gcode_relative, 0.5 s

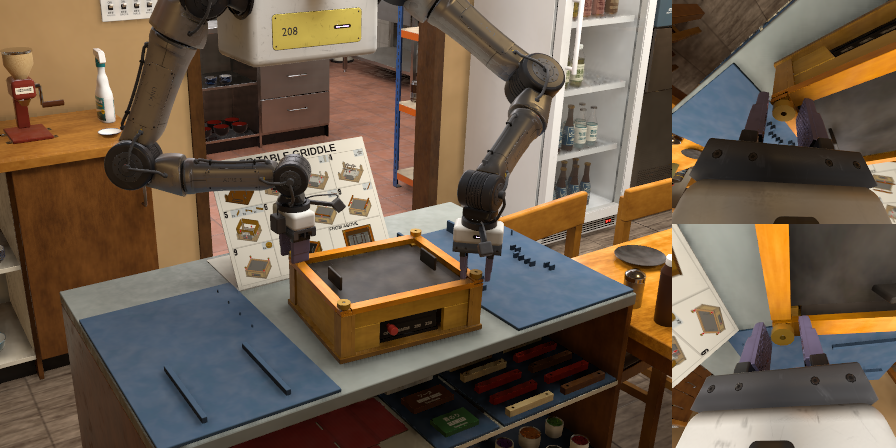R 163 -104 132, 0 0 -100, 100 2 0, 36. L 432 166 133, 0 1 -100, -69 -72 0, 36. Base. Camera 1552 -826 846, -79 47 -38, 51 86 0

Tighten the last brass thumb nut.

T1 G91 G1 X-0.4 Y0.9 Z0.1 A-0.4 B-0.2 C29.5 S36.3
T2 G91 G1 X0.8 Y-0.4 Z0.3 A0.0 B0.0 C34.9 S36.3
